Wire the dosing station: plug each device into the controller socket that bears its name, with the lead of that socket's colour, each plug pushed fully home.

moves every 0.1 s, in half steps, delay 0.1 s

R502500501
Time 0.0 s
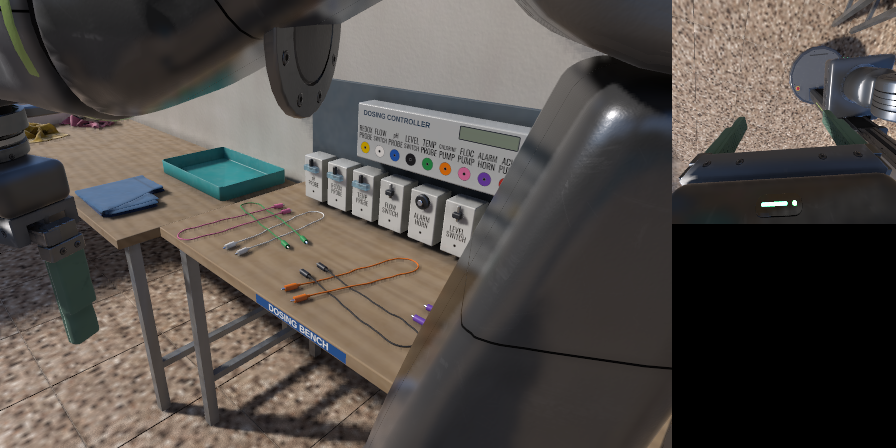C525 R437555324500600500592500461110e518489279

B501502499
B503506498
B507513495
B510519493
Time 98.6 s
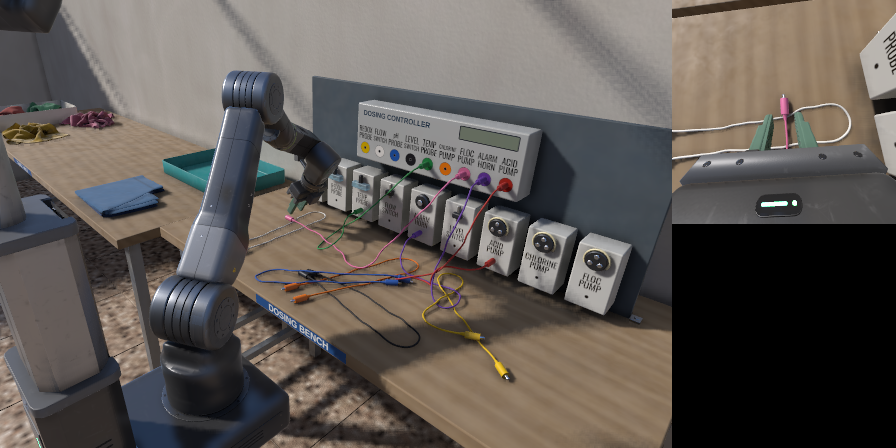C525 R468641575460582541571500570030e457539482

R501498498
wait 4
R502498496
hold
R502496496
hold
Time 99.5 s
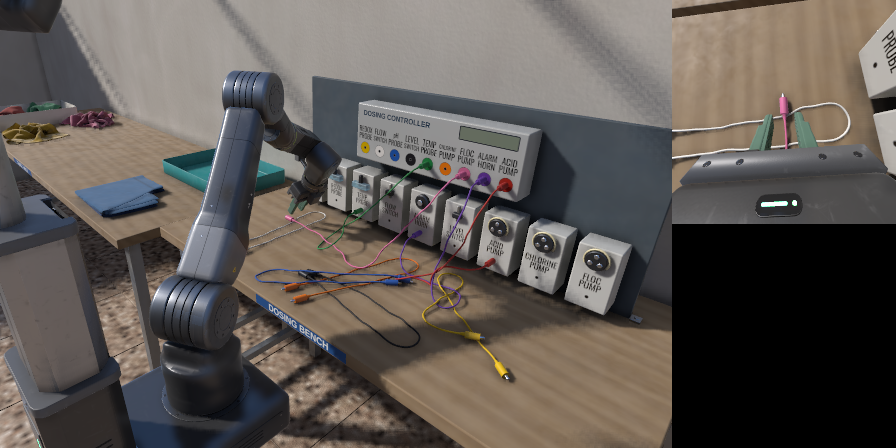C525 R468641575460582541571500570030e457539482

hold
R493506506500500500497
R483516514
R473532523
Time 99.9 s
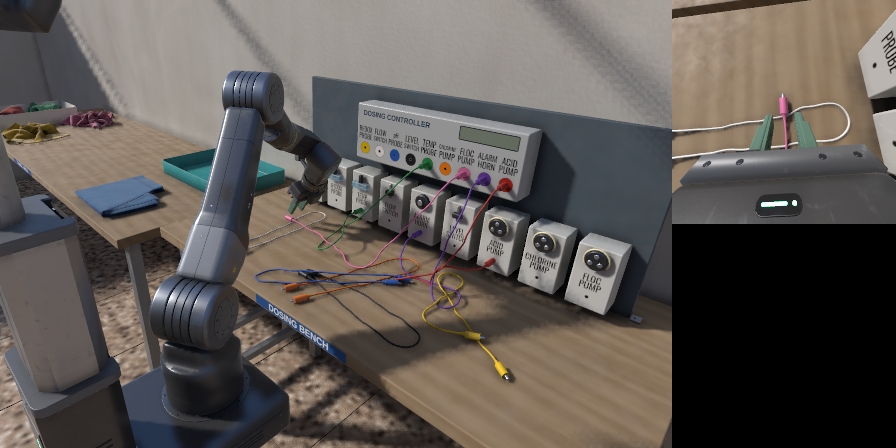C525 R468641575460582541571500570030e457539482

R469540528500502500500
R475536522
R484526513
R493512506
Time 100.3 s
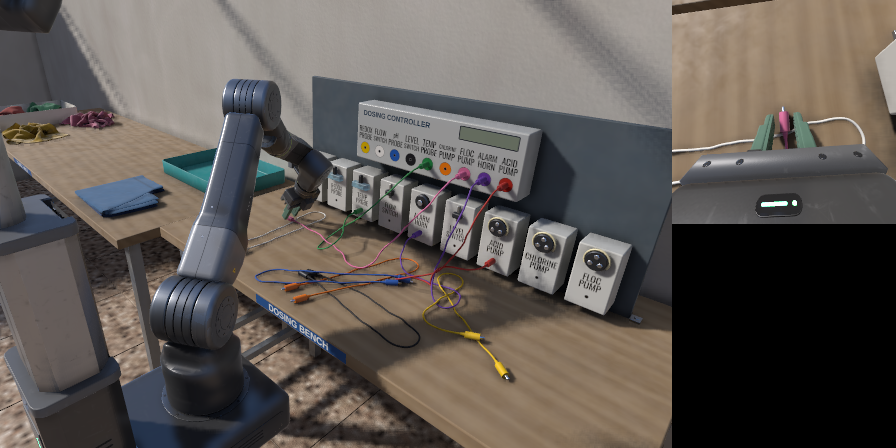C525 R462649581460582541572500569027e455544488

hold
hold
R499498497502500501491
hold
R499498497500500500500
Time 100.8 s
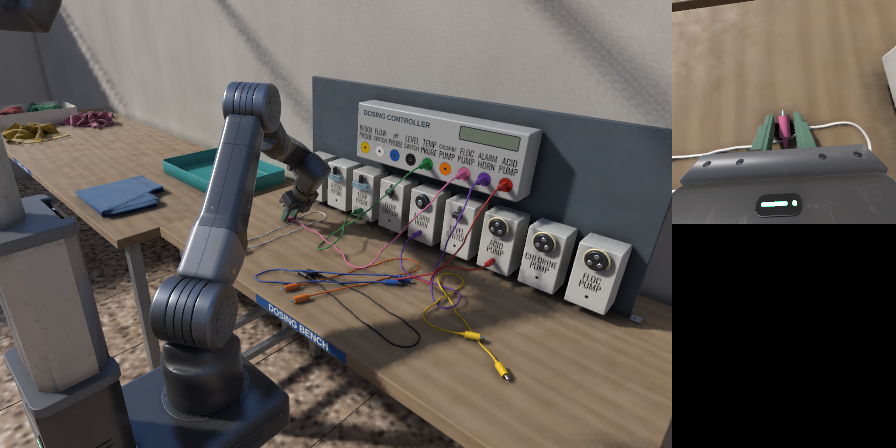C525 R461651582460582541572500569027e455545490

hold
R502498496
R505498493
R507498490
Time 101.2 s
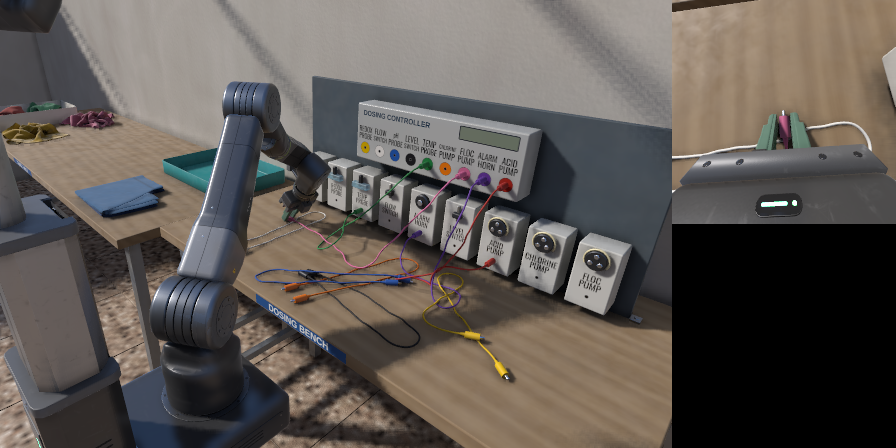C525 R461651582460582541572500569018e455545490

R509498489
R509498489
hold
hold
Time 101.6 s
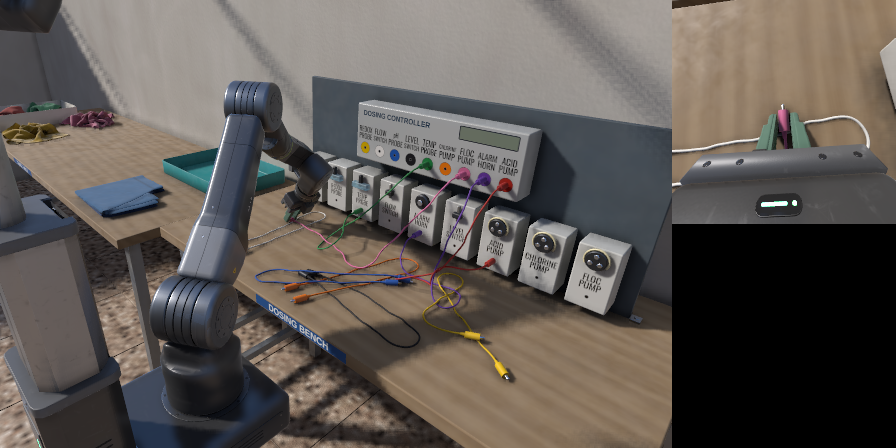C525 R463651580460582541572500569018e456544489

R499500497500500500482
hold
hold
hold
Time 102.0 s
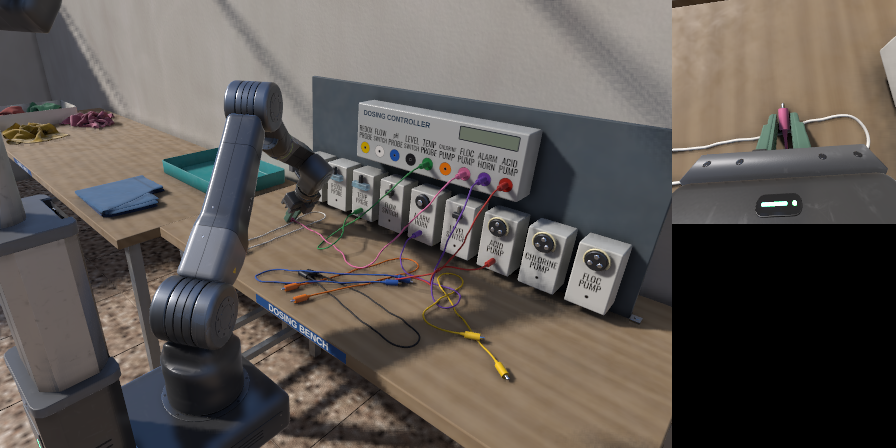C525 R463651580460582541572500569017e456544489

hold
hold
R498486495
R495470491496502498500
R479456478489512491500
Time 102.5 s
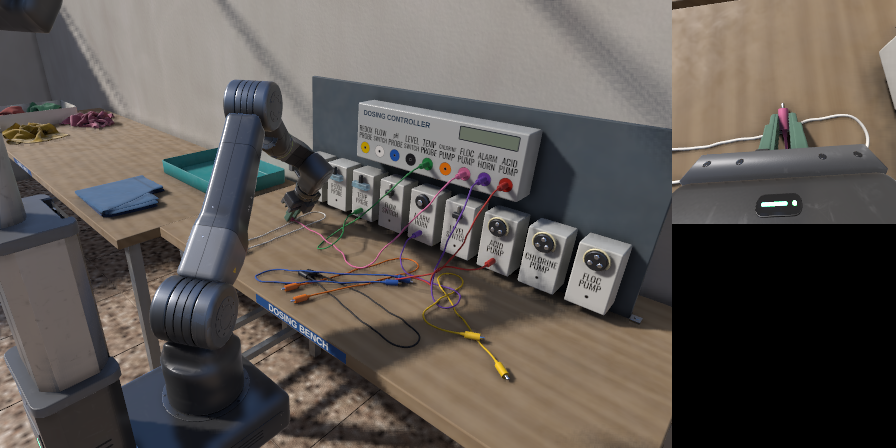C525 R462648579461583540573501569013e455543487

R467448460481524483500
R473434436481536479500
R493424419484542480500
R530424415492538488500
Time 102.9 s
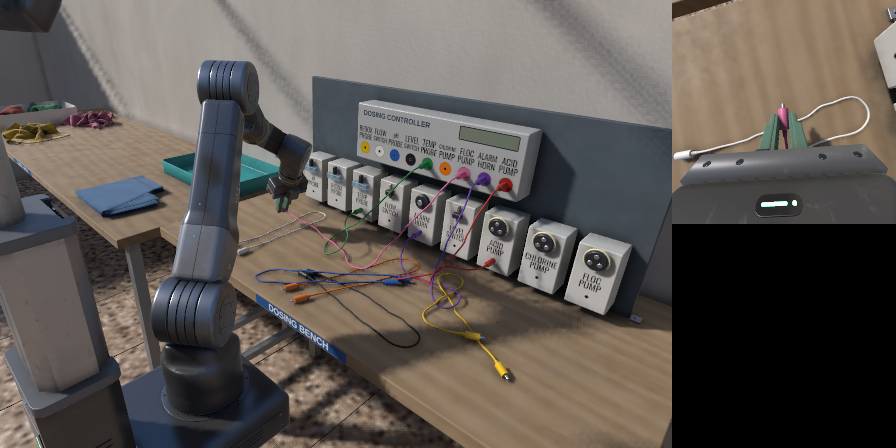C525 R457637569479591536585499553013e446533477

R563432418497528497500
R583442422500520504500
R587448422501516507500
R590454421502516505500
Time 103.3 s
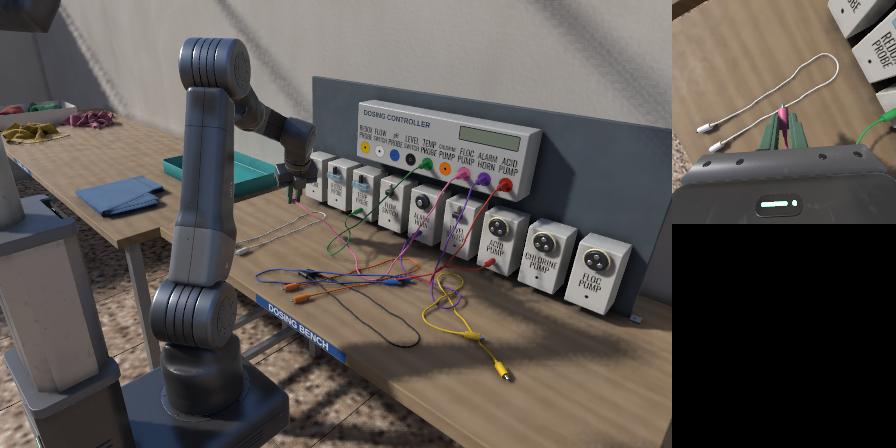C525 R471623552487592538594498535013e445522458

R591460419502516505500
R594468418503518503500
R594474416502520501500
R594480416500520500500
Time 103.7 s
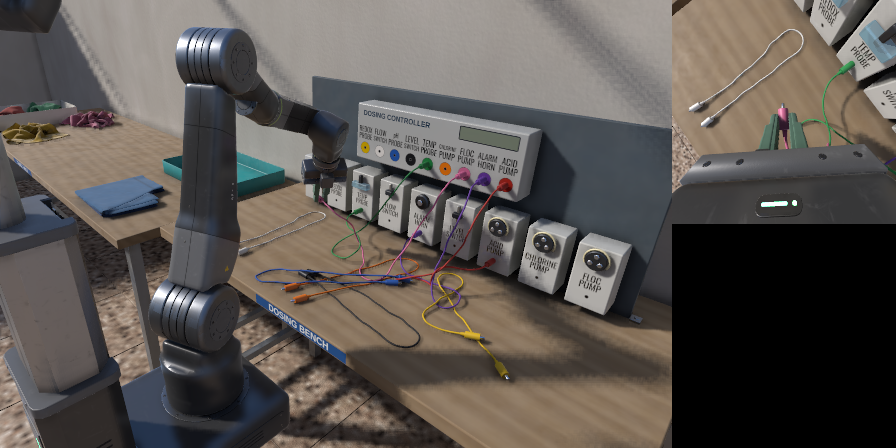C525 R491615535489590542597501522013e449518445

R595484414498522499500
R597490415498522499500
R597492415499522497500
R597494415499522497500
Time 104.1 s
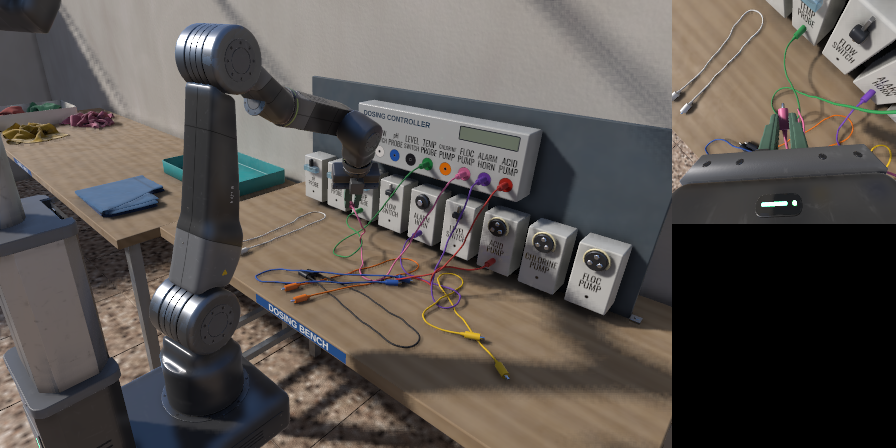C525 R512612516496590543600501506013e452516436

R596494413501522498500
R596496413501522498500
R595498414501522498500
R595498414503520499500
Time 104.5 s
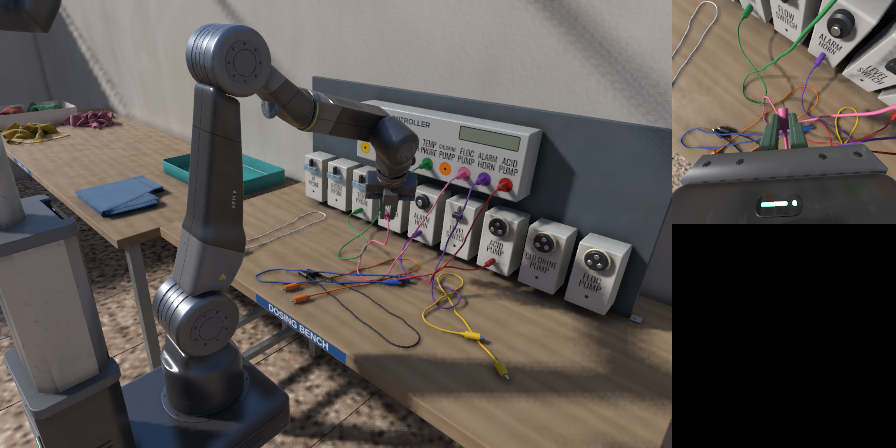C525 R533611497504590544599500490013e457516432

R595498414503520499500
R595500414503522497500
R596504417503522497500
R598504418503522497500
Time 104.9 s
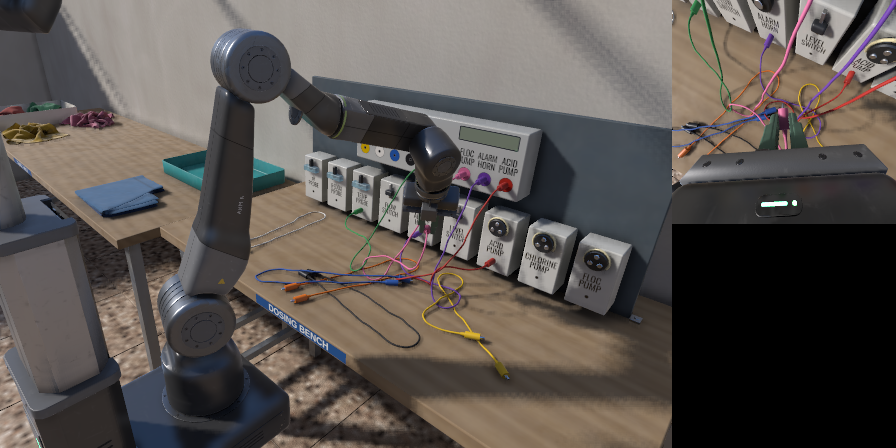C525 R554611478512589545597500474013e465518430

R599508420503522497500
R601512426503524497500
R605518432503524497500
R610524440504524495500
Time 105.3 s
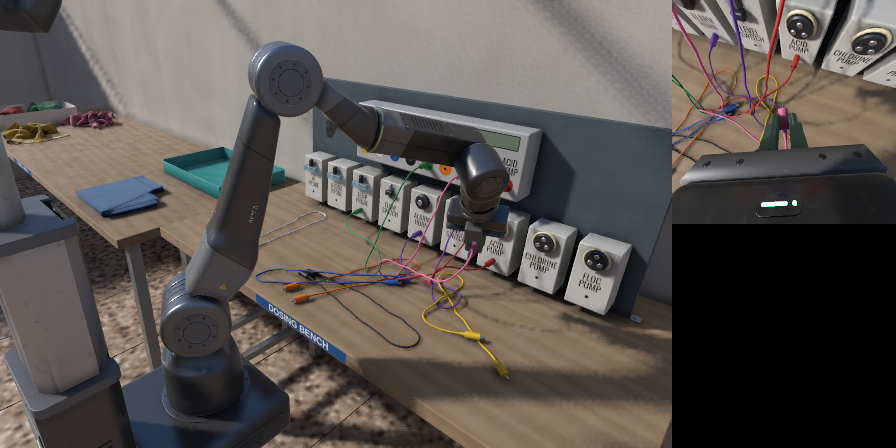C525 R580614460521587545590500456013e482524427

R611530447504522495500
R610540456504522495500
R610550462505524493500
R607558469507522494500
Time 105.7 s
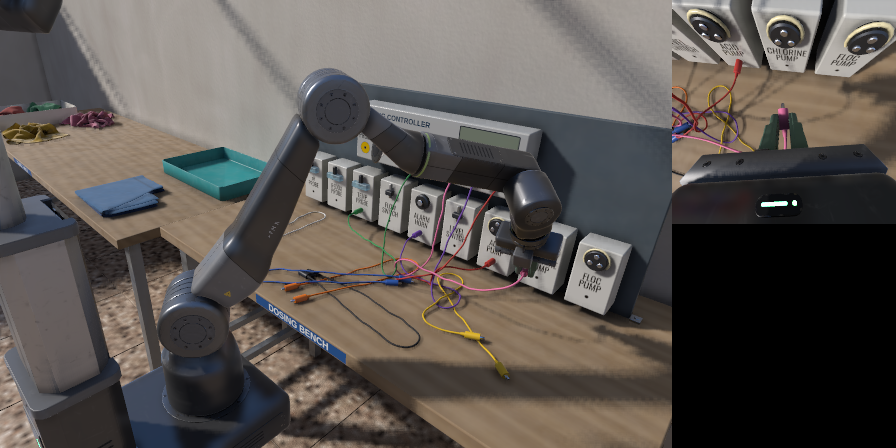C525 R601622450530585543583500444013e496531426

R599562477507520494500
R588560487507518494500
R573550496504516495500
R551534507503510497500
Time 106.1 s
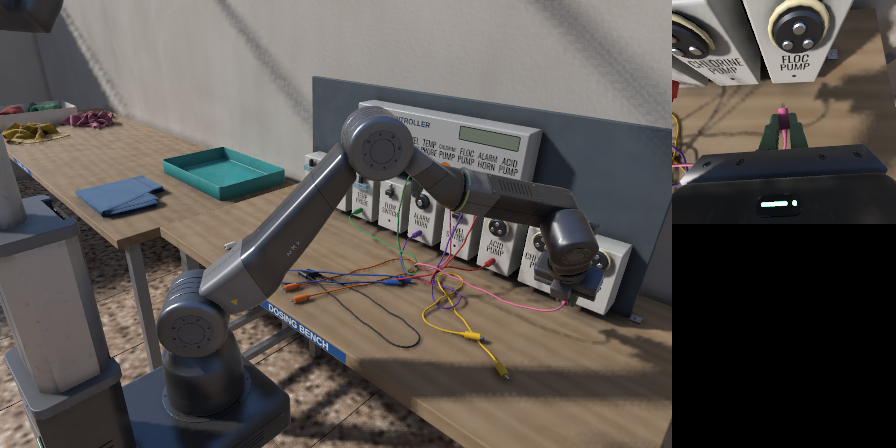C525 R624636445539582542573500431013e516548425

R531516513
R513504510501502498500
R503500503
hold
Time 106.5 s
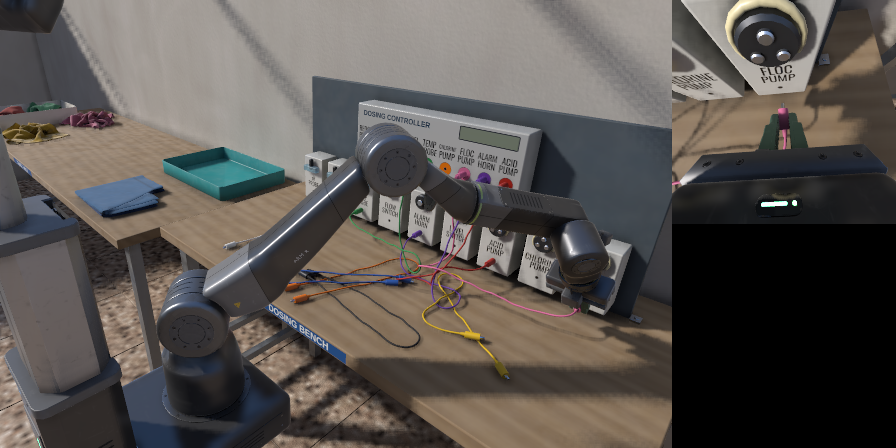C525 R629639447541581542571500430013e520552426

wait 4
R495496502
R494496504
hold
hold
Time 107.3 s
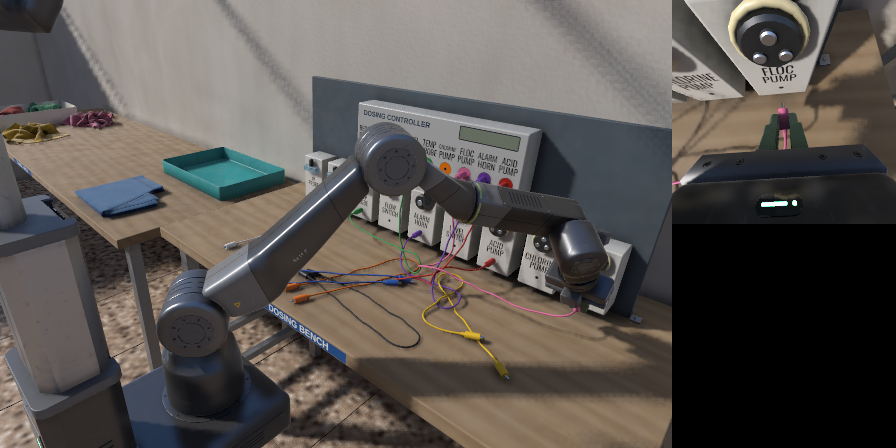C525 R629639448541581542571500430013e519552426

hold
R504498506
R512498514
R514498517
R514496517
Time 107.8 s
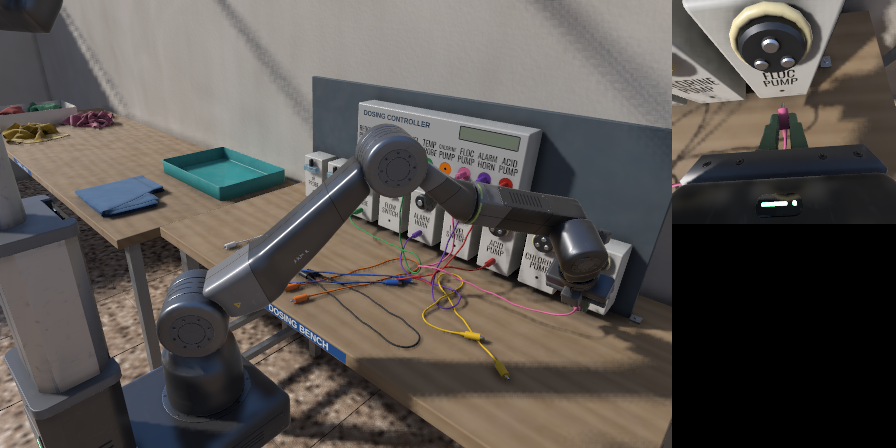C525 R630639449541581542571500430013e520553427

R511498515
R510498513
R510496513
R512496514
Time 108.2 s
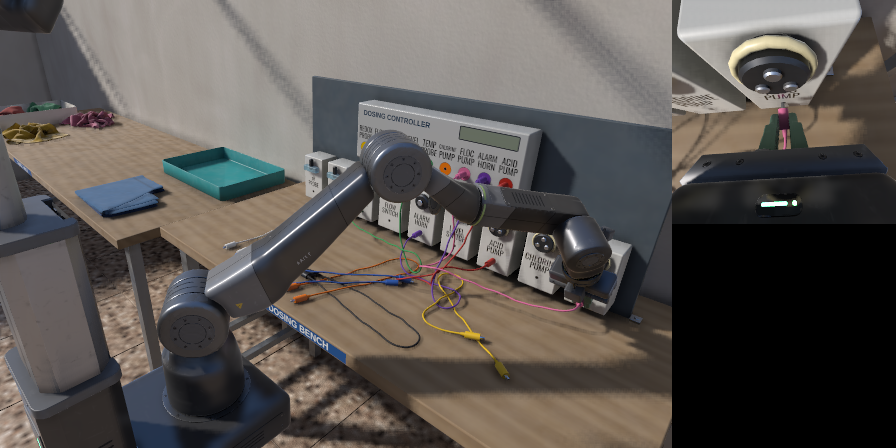C525 R633639452541581542571501430013e522556429

R514498519
R516498520
R514498517502500496500
R510498513
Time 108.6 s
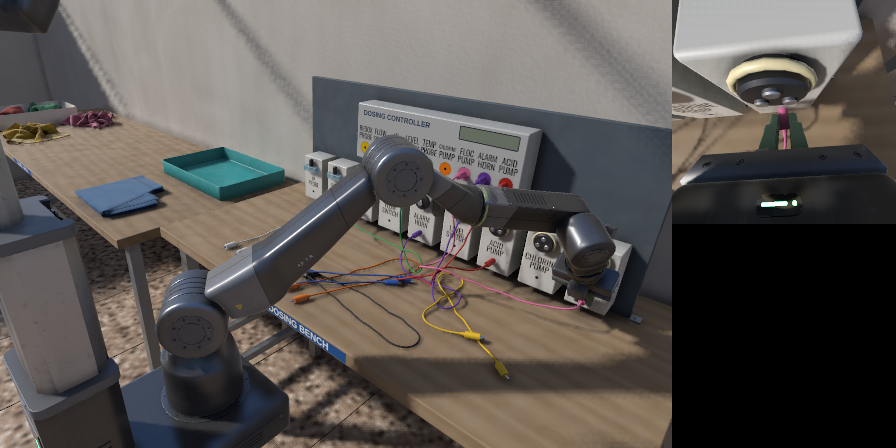C525 R635639454540582541571501430013e524559430

hold
hold
R504498506
R499498502502500496517
R497498501
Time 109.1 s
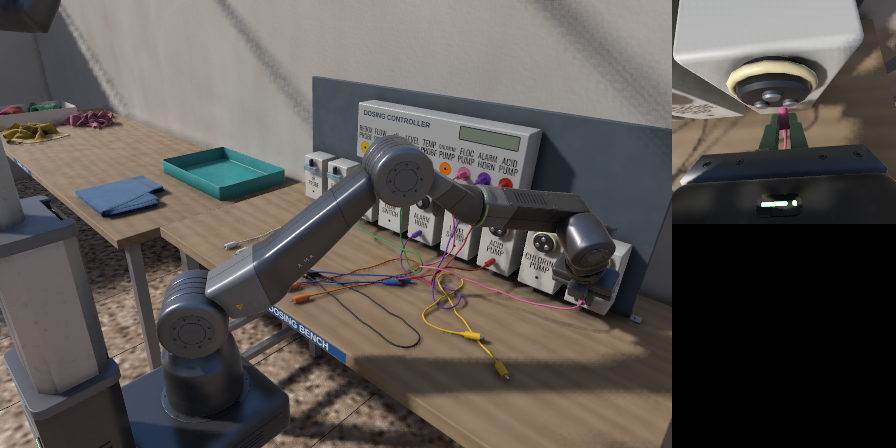C525 R635639454540582541571500430013e524558430

hold
hold
hold
hold
